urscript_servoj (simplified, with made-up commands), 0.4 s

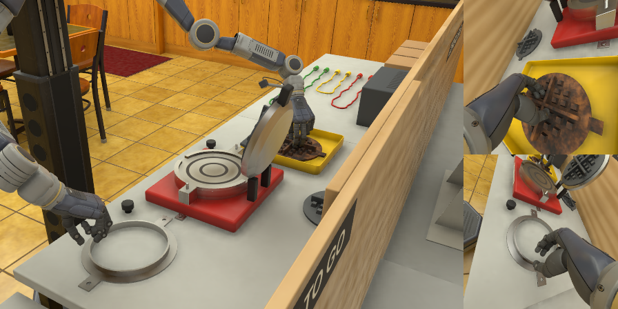R joints 81 48 -86 60 90 -69 -90, 422 -399 870, 0 0 -100, 50 87 0, 16, tips 15 31 124, 24 62 125, 6 62 125, -10 40 66, -22 39 60. L joints 21 49 27 19 19 -63 -94, 596 339 836, 0 0 -100, -70 71 0, 31, tips 15 -25 124, 24 -72 125, 6 -72 125, -10 -41 65, -21 -39 59. Torso joints 734. Base. Camera 1046 -929 1484, -42 78 -47, 87 48 3
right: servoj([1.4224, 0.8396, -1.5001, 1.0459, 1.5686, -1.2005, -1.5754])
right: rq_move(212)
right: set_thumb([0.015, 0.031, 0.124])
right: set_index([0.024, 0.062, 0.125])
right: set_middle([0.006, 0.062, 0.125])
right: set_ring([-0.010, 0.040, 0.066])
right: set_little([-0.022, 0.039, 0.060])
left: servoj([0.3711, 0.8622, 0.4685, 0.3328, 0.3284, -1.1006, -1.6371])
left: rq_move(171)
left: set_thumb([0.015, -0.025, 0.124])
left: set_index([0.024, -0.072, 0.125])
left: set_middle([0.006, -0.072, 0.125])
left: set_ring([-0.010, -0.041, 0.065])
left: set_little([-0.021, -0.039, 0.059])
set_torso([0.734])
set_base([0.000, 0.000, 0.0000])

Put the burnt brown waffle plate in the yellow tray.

right: servoj([1.4240, 0.8397, -1.5006, 1.0477, 1.5683, -1.2009, -1.5749])
right: set_little([-0.021, 0.039, 0.060])
left: servoj([0.3513, 0.8369, 0.4687, 0.4173, 0.3309, -1.1520, -1.6110])
left: rq_move(150)
left: set_thumb([0.015, -0.018, 0.125])
left: set_index([0.024, -0.073, 0.125])
left: set_middle([0.006, -0.073, 0.126])
left: set_little([-0.021, -0.039, 0.060])
